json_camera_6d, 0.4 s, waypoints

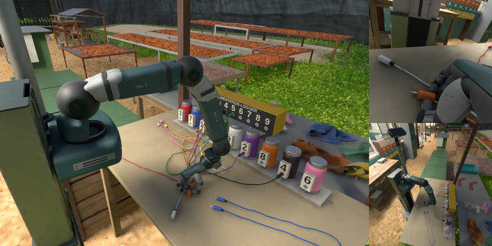R 18 293 925, -9 100 1, -98 -9 15, 7, tips 18 30 107, 18 60 108, 6 44 74. Base. Camera 1540, 0 -89 -46
{"arm": {"position": [0.018, 0.293, 0.925], "rotation": [-0.151, -0.005, -0.988, -0.984, -0.093, 0.151], "gripper": 0.007, "thumb": [0.018, 0.030, 0.107], "index": [0.018, 0.060, 0.108], "middle": [0.006, 0.044, 0.074]}, "base": [0.000, 0.000, 0.000]}

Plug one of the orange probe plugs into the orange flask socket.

{"arm": {"position": [0.018, 0.293, 0.925], "rotation": [-0.150, -0.006, -0.989, -0.985, -0.091, 0.150], "gripper": 0.000, "thumb": [0.018, 0.039, 0.102], "index": [0.020, 0.050, 0.104], "middle": [0.006, 0.044, 0.073]}, "base": [0.000, 0.000, 0.000]}
